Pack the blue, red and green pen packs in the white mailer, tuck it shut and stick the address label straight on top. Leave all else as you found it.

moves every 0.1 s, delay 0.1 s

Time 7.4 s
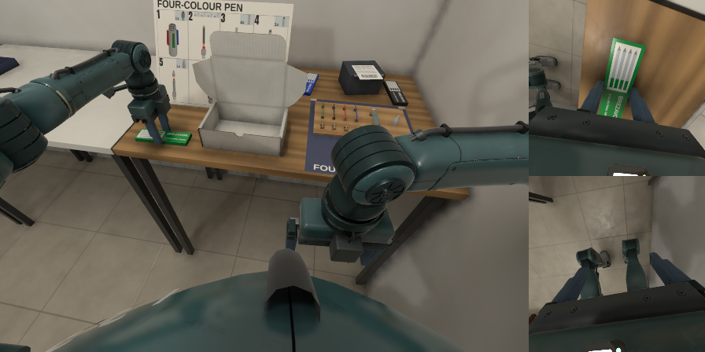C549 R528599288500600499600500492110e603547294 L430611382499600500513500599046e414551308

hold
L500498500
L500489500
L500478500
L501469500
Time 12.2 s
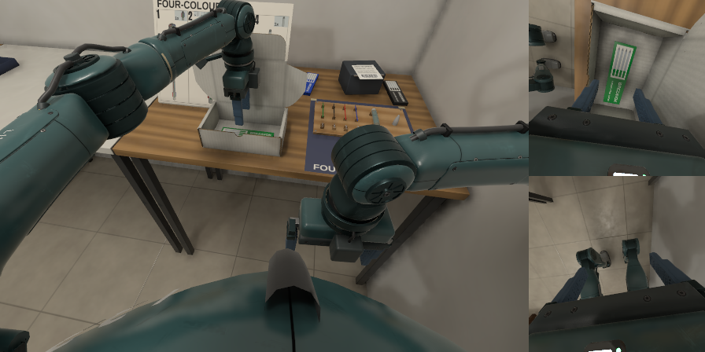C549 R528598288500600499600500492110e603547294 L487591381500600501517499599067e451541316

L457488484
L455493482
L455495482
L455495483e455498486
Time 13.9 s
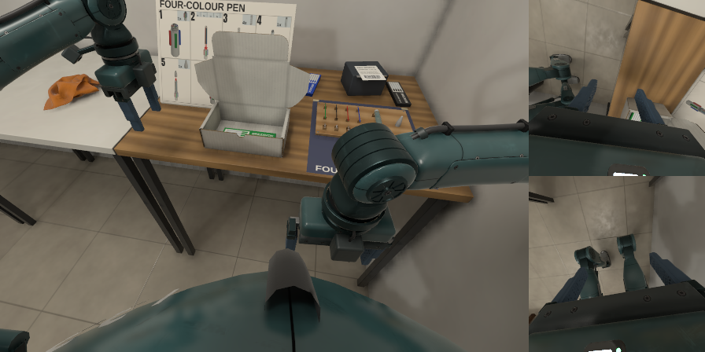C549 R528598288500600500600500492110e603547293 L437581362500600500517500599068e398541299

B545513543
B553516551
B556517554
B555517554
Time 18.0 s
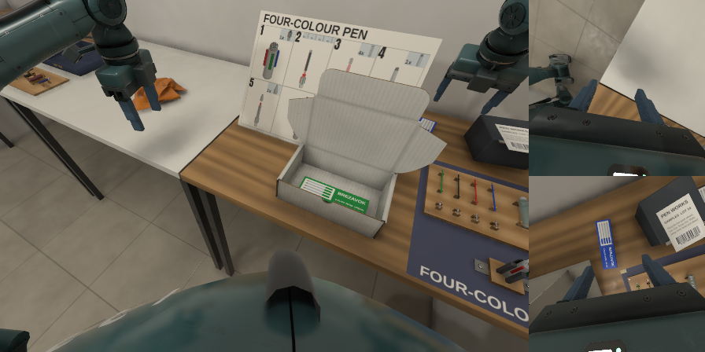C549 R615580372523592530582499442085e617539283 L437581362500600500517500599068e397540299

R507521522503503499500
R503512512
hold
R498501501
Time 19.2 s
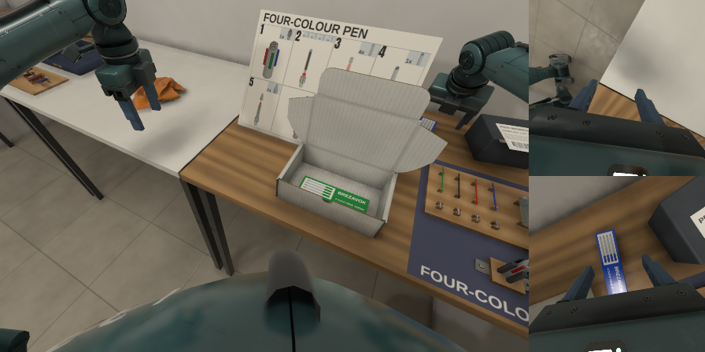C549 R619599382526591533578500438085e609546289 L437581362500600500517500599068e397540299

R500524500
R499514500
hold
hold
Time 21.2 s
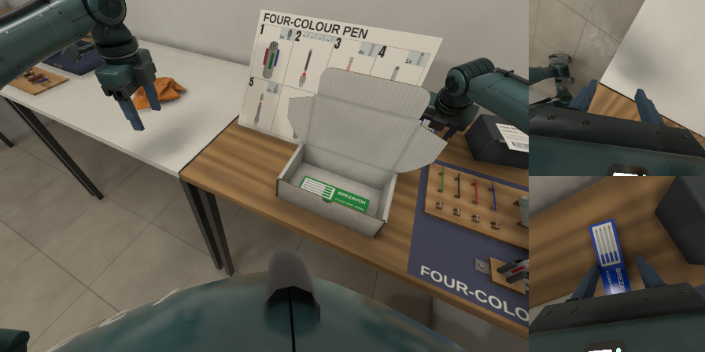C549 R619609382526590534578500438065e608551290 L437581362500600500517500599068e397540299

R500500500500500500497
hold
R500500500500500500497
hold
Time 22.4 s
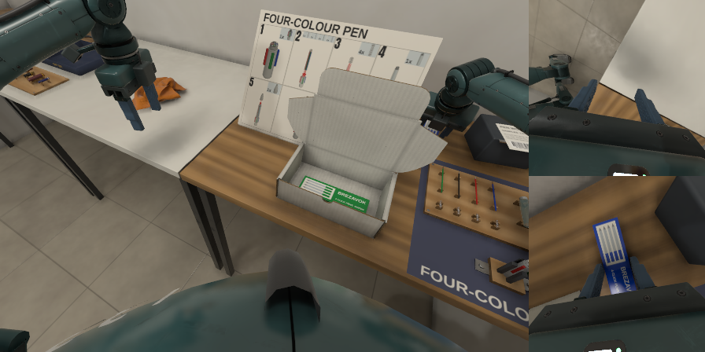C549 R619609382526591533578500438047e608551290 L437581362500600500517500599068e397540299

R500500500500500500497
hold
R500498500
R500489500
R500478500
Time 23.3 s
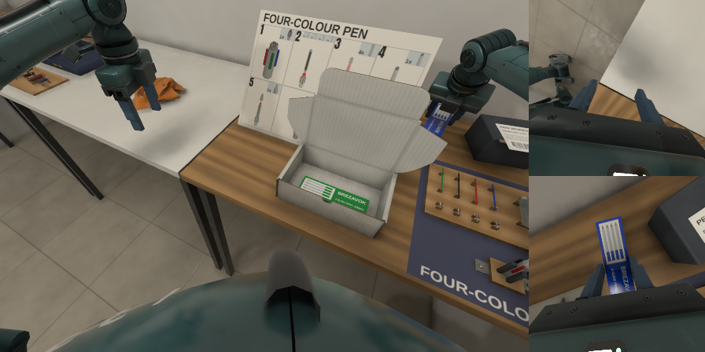C549 R619595383526590534578500438044e609546289 L437581362500600500517500599068e397540299

R500488500
hold
hold
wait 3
R500501499
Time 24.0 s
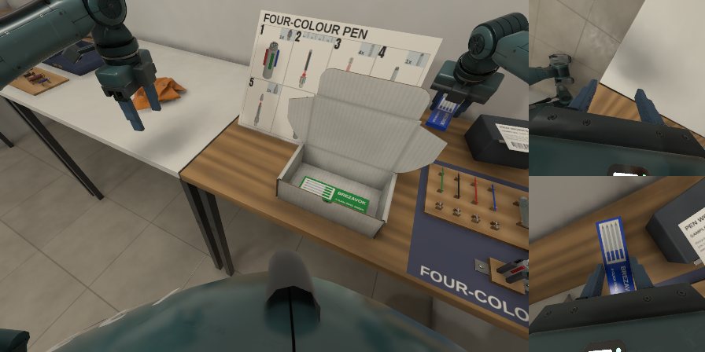C549 R619590383526591533578500438044e609543289 L437581362500600500517500599068e397540299

hold
hold
hold
R505490489500497500500
R510481477500494500500
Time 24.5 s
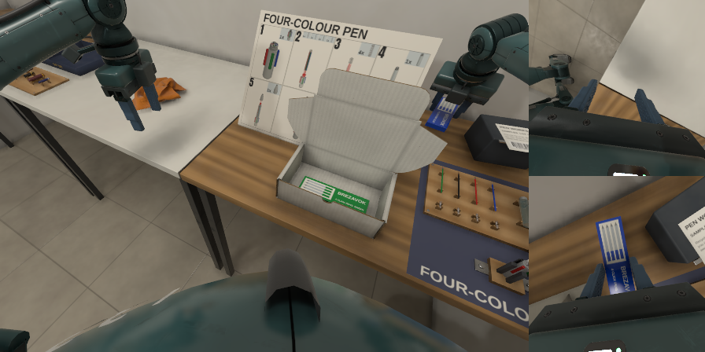C549 R619591382526591533578500438044e609543289 L437581362500600500517500599068e397540299

R512473467500490500500
R508470462500486500500
R499467460500482500500
R489467460500478500500e523489462
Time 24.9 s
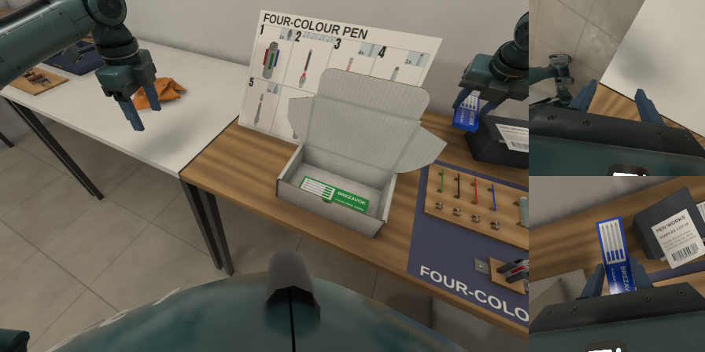C549 R623580369521590537587500450044e623540275 L437581362500600500517500599068e397540299

R478467465499477500500
R470466470499478500500
R464465475499479500500
R461466477499480500500
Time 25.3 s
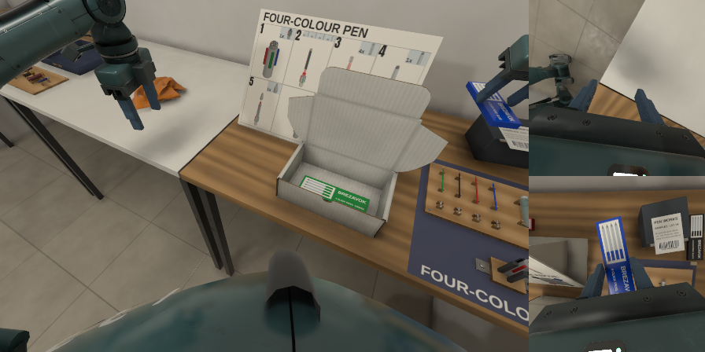C549 R615565354509590542598500481044e631536262 L437581362500600500517500599068e397540299

R460467480500482501500
R459467481500482501500
R457468480499482500500
R456471479499482500500e495487508
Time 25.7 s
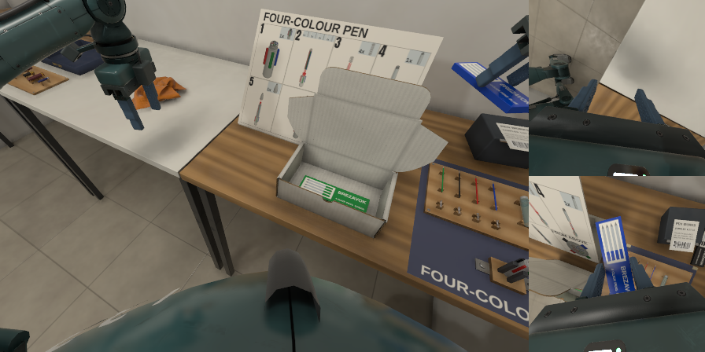C549 R598550344496590543600500509044e631532261 L437581362500600500517500599068e397540299

R455474478500481500500e495486507
R455478475500480500500
R454486472500479500500
R455495470500478500500
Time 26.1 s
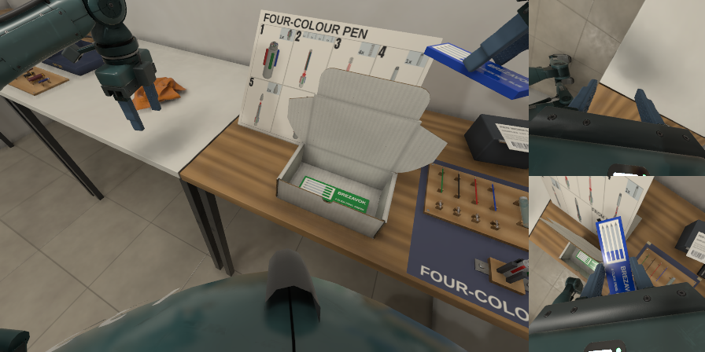C549 R578539334485590540593500537044e629527264 L437581362500600500517500599068e397540299

R458509469499478501500
R462523471499479501500
R468536479500480500500
R472544488500482500500
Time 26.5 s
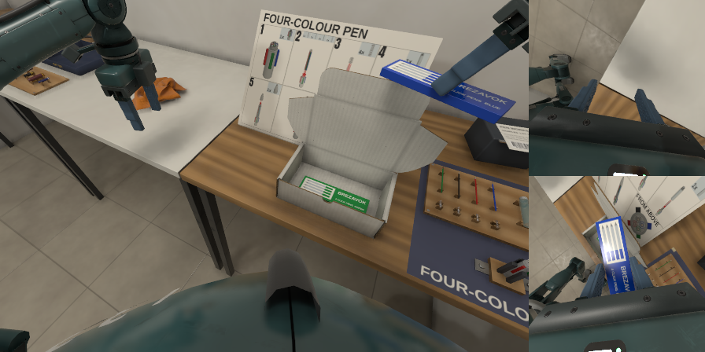C549 R559542320473591532576500565044e628528265 L437581362500600500517500599068e397540299

R476548498499486501500e499515504
R479549505499488500500
R482549512500490500500
R484548518500492500500
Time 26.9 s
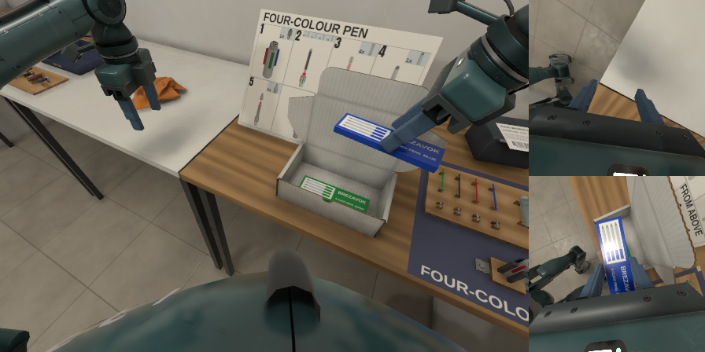C549 R548562318466591524558500581044e628535268 L437581362500600500517500599068e397540299

R486547520500493500500
R487547519500494500500
R492546515501496500500
R497543510501498500500
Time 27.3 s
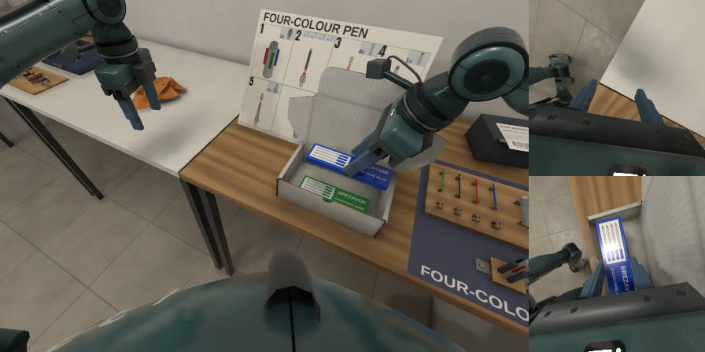C549 R542583326463591520548500587044e623545274 L437581362500600500517500599068e397540299

R501538506e499511499
R502532503e499510498
R501524502e500508498
R500517501e500505499
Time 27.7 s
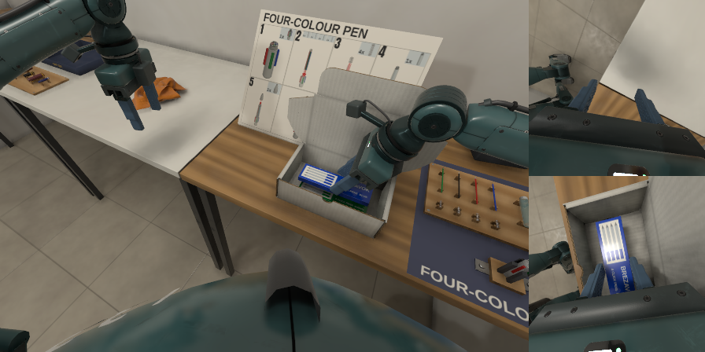C549 R541601329463591520547500588044e622551274 L437581362500600500517500599068e397540299

R500508500e500504499
hold
hold
hold
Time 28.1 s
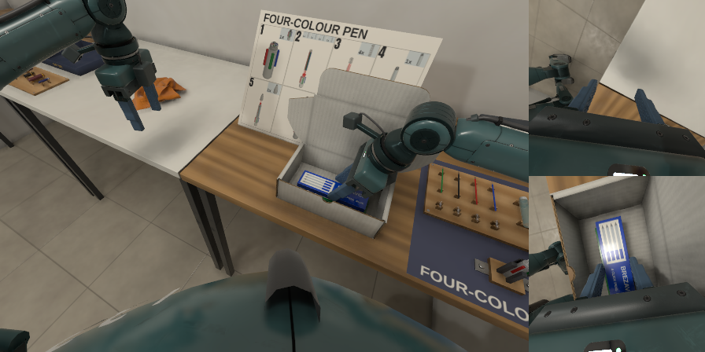C549 R541605329463591520547500588044e622553274 L437581362500600500517500599068e397540299

R500501500500500500512 L493490491503500500500
R500498500 L486479482506500499500
R500487500 L480471476509500499500
R500473500 L478468472510500499500
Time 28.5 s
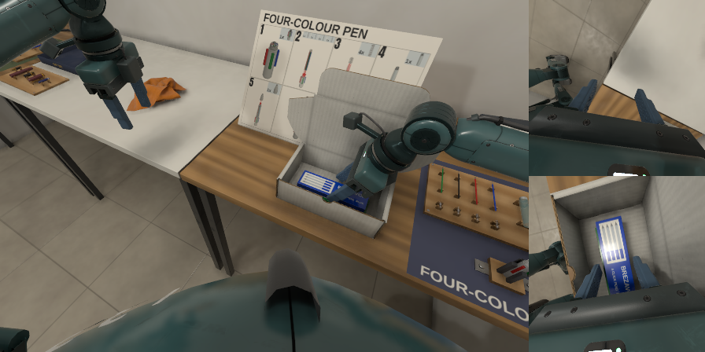C549 R541603329463591520547500588056e622552274 L432573355501600509517491598068e389539291

R500463499 L476466469510500499500
R499457497501500498511 L476465469510500499500
R499455493504501495500 L476464470511500499500
R498454488506502491500e499474506 L476464470511500499500
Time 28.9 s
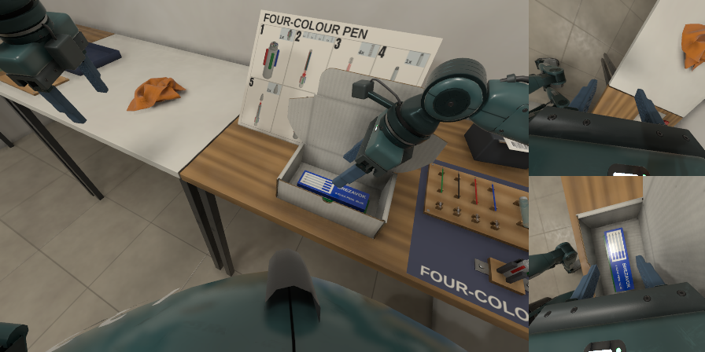C549 R541588328465591522547497588067e622548275 L423560343502597523517477596068e379536278

R498454484508503489500 L476465470510500499500
R497455483509503488500 L477467472509500499500
R497455483509503488500 L481473477508500500500
R497454483508503488500 L486480483506500500500
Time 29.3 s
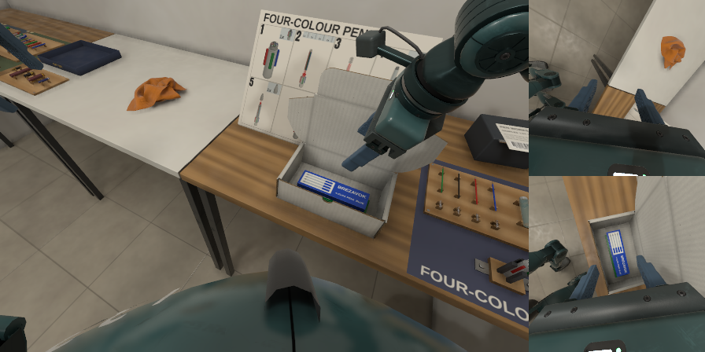C549 R540567322481592535549478584067e620536279 L412544330503592539516461591068e372535261

R498455483508503488500 L493489491
R498457484508503489500e481462508 L498497497
R498466487507503491500e485462501
R498474491505502493500e489467497
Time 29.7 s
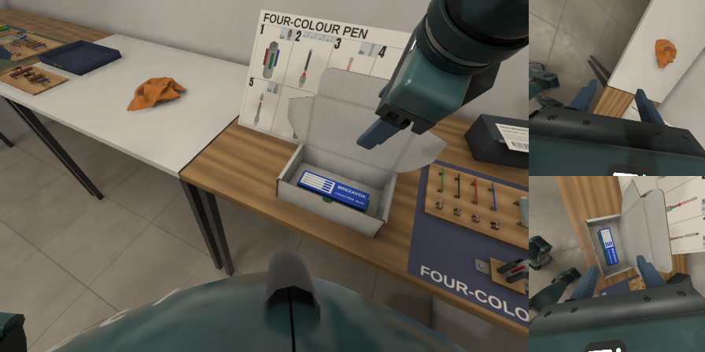C549 R539548314499588547547459578067e613520283 L409540327504591542516458589068e370535255

R499487495502501496500e494481497
R500496499
hold
hold
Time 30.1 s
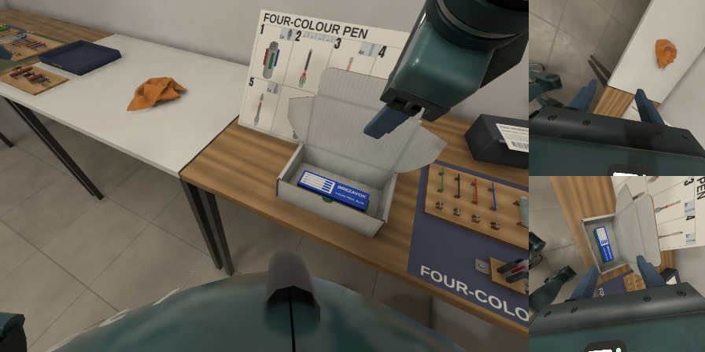C549 R539542312504587550546454576067e610511282 L410540327504591542516458589068e370535255

B500500499
B501502494
B505506484
B509511472
B513515462
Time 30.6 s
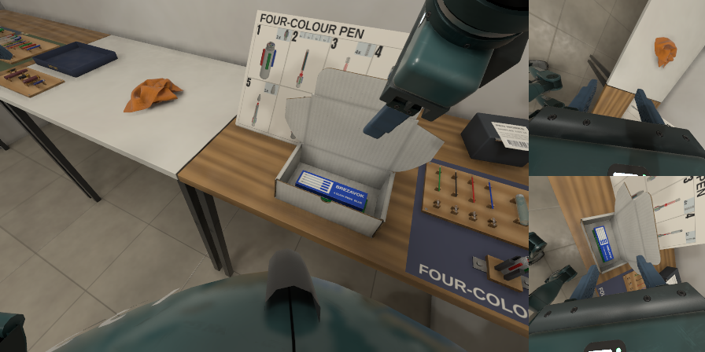C549 R539542313504587550546454576067e610511283 L409540327503591542516458589068e370535255

B516519452
B519522443
B522524436
B524526430
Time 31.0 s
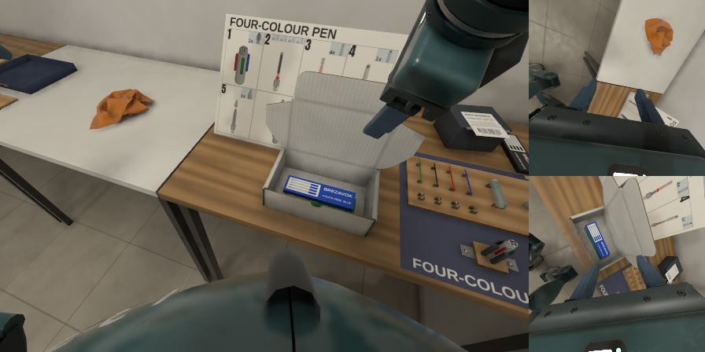C549 R539542313504587550546454576067e610511282 L410540327504591542516458589068e370535255

B526527426
B526528424
B527528423
B526528424
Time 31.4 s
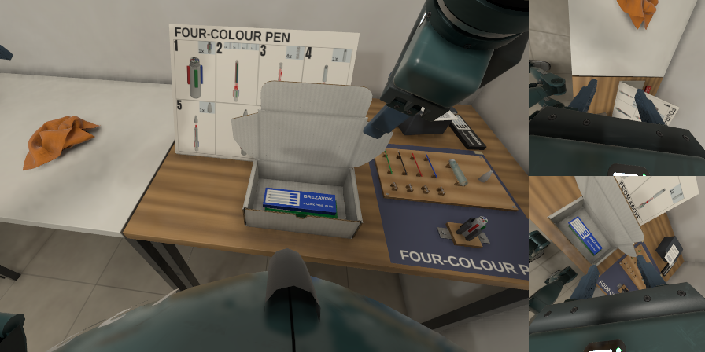C549 R539542313504587550546454576067e610511282 L410540327504591542516458589068e370535255

B525527428
B523525433
B521522439
B518520446
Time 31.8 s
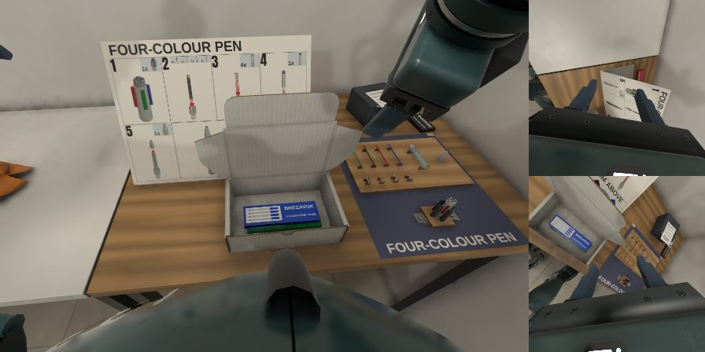C549 R539542313504587550546454576067e610511282 L410541327504591542516458589068e370535255

B515517455
B511513465
B508509476
R501500499 B504505488
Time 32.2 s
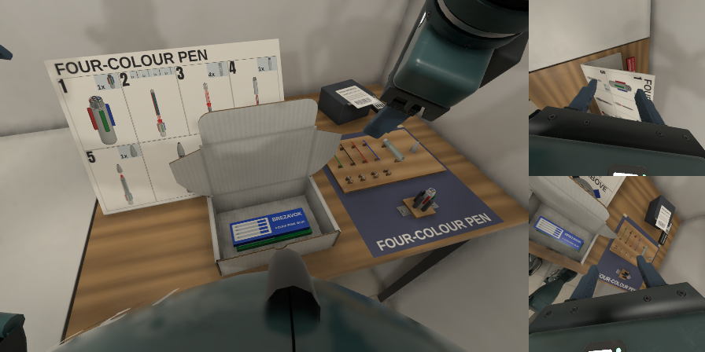C549 R539543313504587550546454576067e610511282 L410541327504591542516458589068e370535255

hold
hold
hold
hold
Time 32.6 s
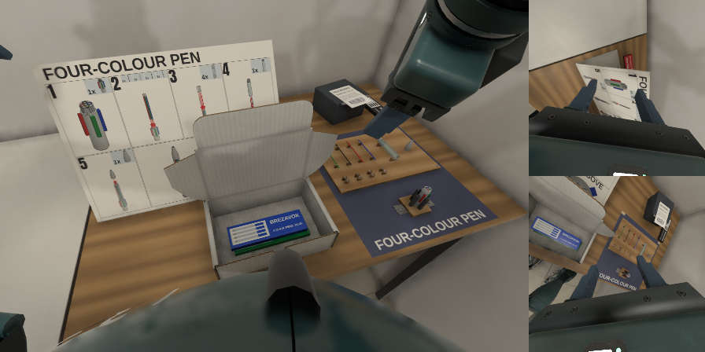C549 R539543312504587550546454576067e610511282 L410540327503591542516458589068e370535255

hold
R515498502 L489508498498498496497
R531497504500501501500 L477517498495496491500
R542496505500502501500 L469521503492493484497
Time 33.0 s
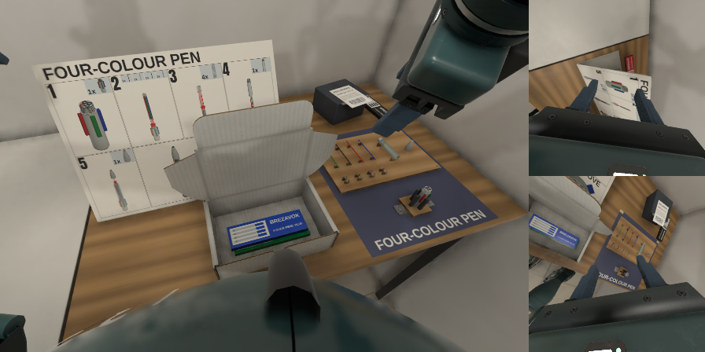C549 R544542313504587550547454576067e612512281 L406543326507592540513460591065e370535253

R547495506500502501500 L466523512490490479500
R541496505500502501500 L472524525490490480500
R531497503 L482525535491492483500
R516499502500501500500 L491527542493493486500
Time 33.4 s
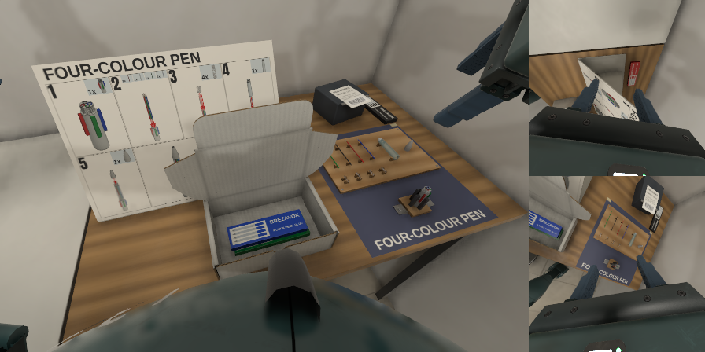C549 R563540315504587550549455575067e626521265 L393555336532591528488475596063e370537253

R505500501 L497528544494494488500
L503528544495495489497
L508528544495495490500
L515527543496495491500
